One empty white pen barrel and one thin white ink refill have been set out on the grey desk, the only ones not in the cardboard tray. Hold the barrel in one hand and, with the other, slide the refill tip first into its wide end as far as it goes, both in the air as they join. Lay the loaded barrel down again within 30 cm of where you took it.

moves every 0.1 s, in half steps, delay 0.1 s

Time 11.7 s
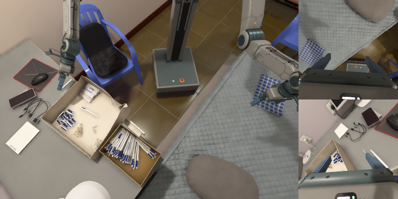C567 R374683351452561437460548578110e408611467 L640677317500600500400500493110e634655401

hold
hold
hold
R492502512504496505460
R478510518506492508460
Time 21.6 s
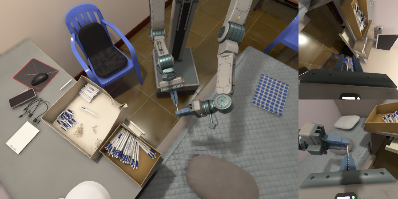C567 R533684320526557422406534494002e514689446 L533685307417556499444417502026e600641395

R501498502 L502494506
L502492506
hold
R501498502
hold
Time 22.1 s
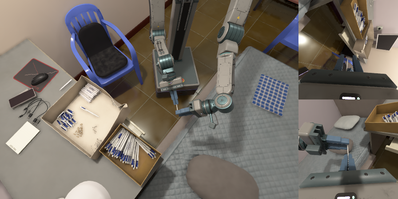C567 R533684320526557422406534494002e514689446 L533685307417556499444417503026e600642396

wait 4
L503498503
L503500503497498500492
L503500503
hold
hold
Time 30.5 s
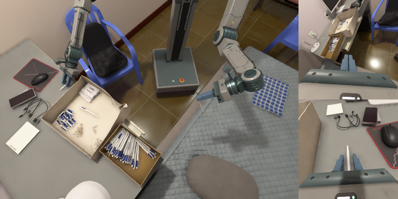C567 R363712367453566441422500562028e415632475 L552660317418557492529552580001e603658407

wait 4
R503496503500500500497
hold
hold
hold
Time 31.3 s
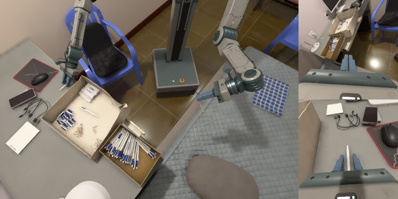C567 R363713368453566441422500562028e415632475 L552660317418557492529552580001e603658407

hold
R501496502500500500497
hold
R503496503500500500497
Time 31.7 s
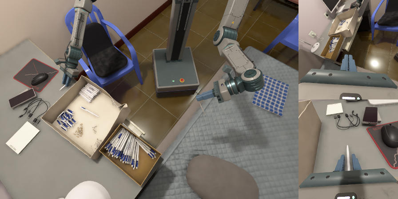C567 R363713367453566441422500562022e415632475 L552660317418557492529552580001e603658407

R503496503
R503496503498500501497
hold
R503496503500500500497
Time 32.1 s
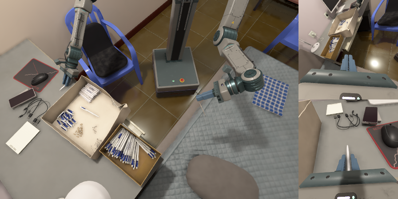C567 R363713367453565441422500562016e415633475 L552660317418557492529552580001e603658407

hold
R503496503500500500497
hold
R503496503500500500497
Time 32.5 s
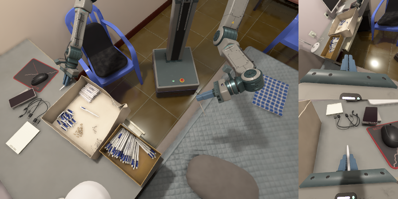C567 R363713368453566441422500562009e415633475 L552660317418557492529552580001e603658407

hold
hold
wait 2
R502476493498500501497 L503494503494502499500
R504452479497500503497 L505490503489506499500
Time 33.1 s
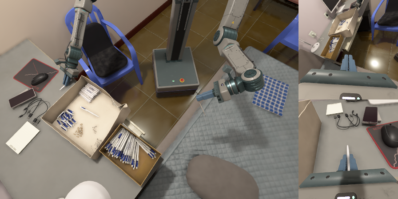C567 R363713368453566441422500562009e415632475 L552660317418557492529552580001e603658407

R508418460496498501497 L508486506482512500500
R515396446493496501497 L511484507476516499500
R531384436490496498497 L514482507472520500500
R545386432489494496497 L514482507470520498500
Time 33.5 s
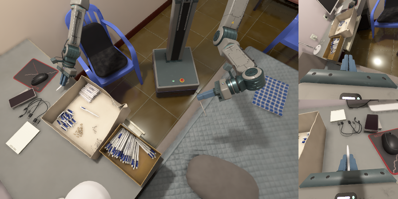C567 R363703362453564439421501561009e412625473 L553658317418557491533559574001e603658407

R563394428489492493497 L514480507469520497500
R578406425488492492497 L514480507469520497500
R593418427490490490497 L514482507469520497500
R605430429488488489497 L512482508470520498500
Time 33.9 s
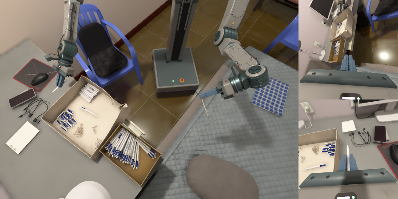C567 R374684348459561433419508558009e409615467 L555655318418557491543571556001e604658407

R616442433489486486497 L512482508470520498500
R624452437489486486497 L512482508470520498500
R627462440490486485497 L511484507473516499500
R631468442490486485497 L509486505479512499500
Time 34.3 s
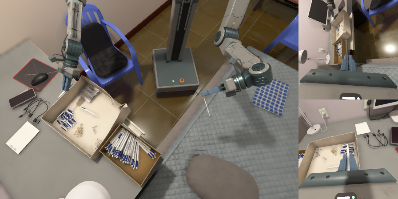C567 R393675336468560427416518551009e412624465 L557653319418556491549578538001e605659407

R633472445492484484497 L507490505487508500500
R637476447493484482497
R637478450493484482497
R638480451495484481497
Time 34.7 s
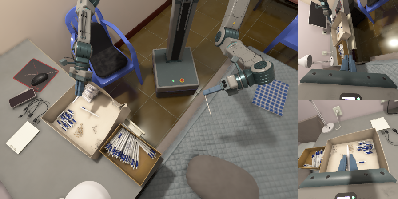C567 R412672328479559422414527544009e417636461 L558652320417556490551581530001e605659407

R638482451495482481497
R640482453495482481497
R641484454496482480497
R641486457498482481497
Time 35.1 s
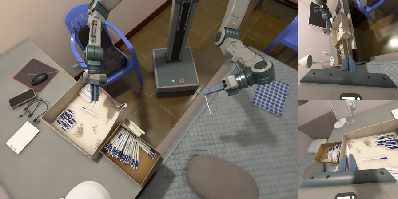C567 R435669319493559419414537535009e428651453 L558652320417555490551581530001e605659407

R641486457499482480497
R642486459500482482497
R642488459500482482497
R640488460502482480497
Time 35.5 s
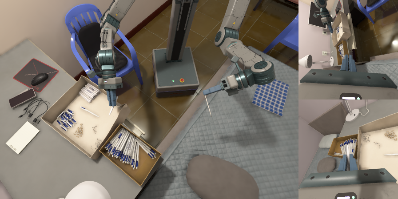C567 R458668312508558419416547526009e443663442 L558652320417556490551581530001e605659407

R640490460502482480497
R640488460503480482497
R640490460506480482497
R640490460506482482497
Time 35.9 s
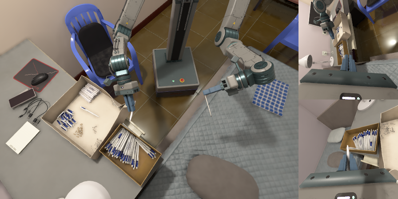C567 R481666304522558421419556518009e460671430 L558652320417555490551581530001e605659407

R640488460506482482497
R640488460506482482497
R640488460509482482497
R639490461510482484497
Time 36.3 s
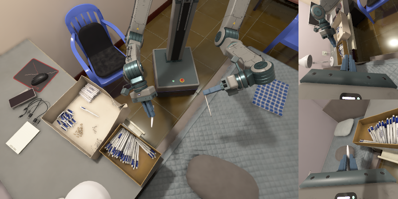C567 R507665296538557427424564511009e484673416 L558652320417555490551581530001e605659407

R639488461510482484497
R639488461509484485497
R638486460510484487497
R638486460510484487497
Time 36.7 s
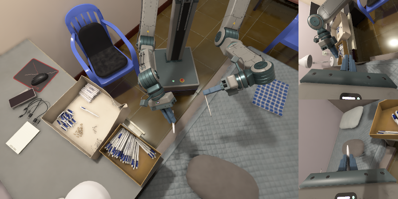C567 R530664289550557435429570508009e501669406 L558652320417555490551581530001e605659407

R639486461510484487497
R636486464508486488497
R622484470508488491497
R606484475506490492497
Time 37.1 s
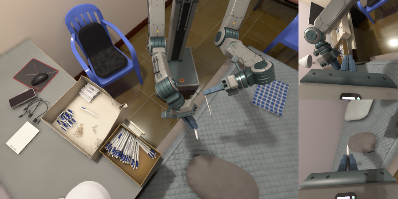C567 R550663283559557442434575506009e512664400 L558652320417555490551581530001e605659407

R584486483505492493497
R561490489503494495497
R536492494502496499497
R517494499500498500497
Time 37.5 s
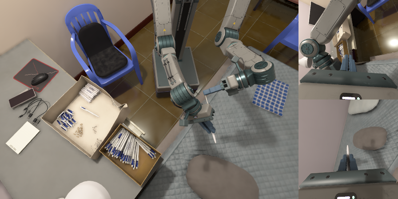C567 R565661279564556447436577505009e521657394 L558652320417555490551581530001e605659407

R507496502500500500497
R500498503500500500497
R500498503500500500497
R500498503500500500497
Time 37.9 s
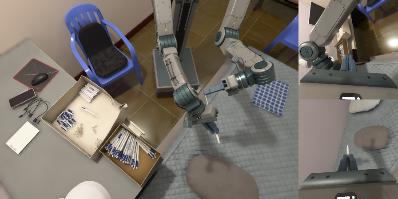C567 R567661279564556448436577505009e522656394 L558652320417555490551581530001e605659407

R500496503500500500497
R500496503500500500497
R498498501500500500497
R498498501500500500497
R498498501500500500497
R500496503500500500497
R500496503500500500497
R500496503500500500497
